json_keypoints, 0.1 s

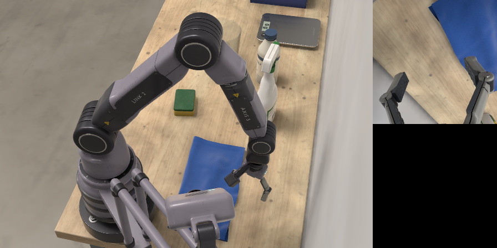R 270 -223 163, -7 7 -99, -48 87 10, 73. Camera -201 -803 1213, 32 60 -74, 86 -51 -4
{"arm": {"points": [278.9, -230.9, 282.0, 292.1, -263.4, 158.1, 247.8, -181.9, 167.1]}}

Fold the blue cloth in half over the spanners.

{"done": true}
